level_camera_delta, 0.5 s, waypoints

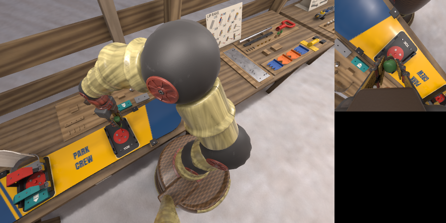R -272 664 302, 0 100 -1, -17 -1 -98, 32. Base. Camera 865, 0 88 48, 100 0 0

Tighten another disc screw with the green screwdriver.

R498495504502479501490 B500500500
